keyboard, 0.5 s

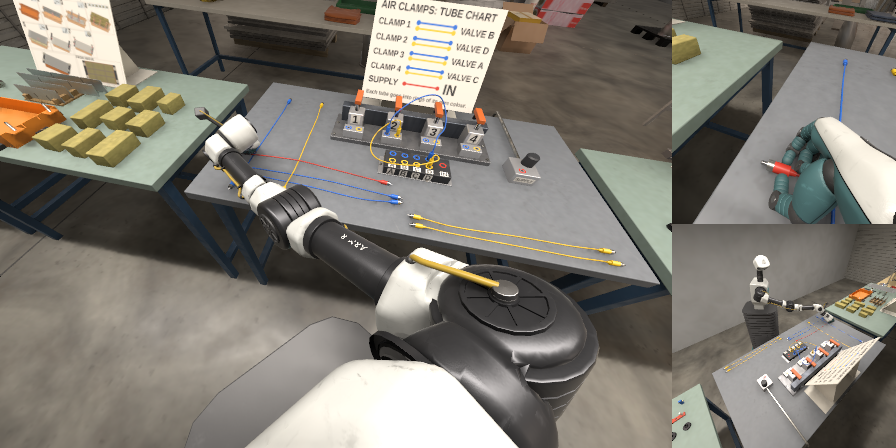R -314 507 636, -50 86 8, 17 0 99, 3, tips 18 32 106, 18 58 108, 7 43 74, -10 40 66, -21 39 59. Base. Camera 504, 5 82 58, 100 -6 0

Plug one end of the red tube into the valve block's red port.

> x3 thumb 2 19 -11 index 4 -16 -12 middle 0 0 -4 ring 0 0 -4 little 1 0 -4
